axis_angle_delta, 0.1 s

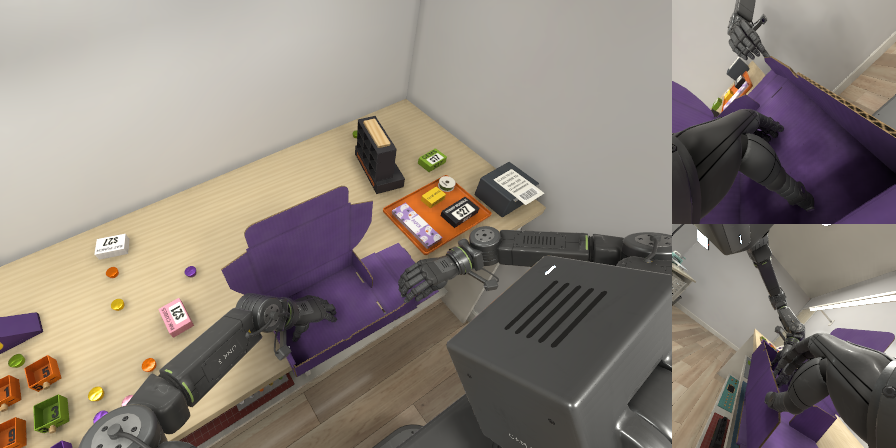R 357 -172 75, 8 66 -75, 10 74 67, 35, tips 13 16 104, 18 63 105, 3 63 105, -10 64 102, -23 65 92. L 441 42 13, 1 -3 -100, 5 100 -3, 81, tips 13 10 103, 18 -89 104, 4 -89 106, -11 -90 102, -23 -88 86. Base. Camera 102 182 865, 53 -32 -79, -54 -84 -2

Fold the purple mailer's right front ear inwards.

right position: 4.6 1.6 0.2; rotation: 0.06 0.32 -0.95 0.4; thumb: -0.1 0.0 0.0; little: 0.0 0.0 0.0
left position: -0.1 0.1 -1.6; rotation: 0.96 0.28 -0.06 3.4; thumb: 0.0 -0.1 0.1; index: 0.0 0.0 0.0; middle: -0.1 -0.2 0.2; little: 0.0 0.0 0.0
base: 0.0 0.0 0.0
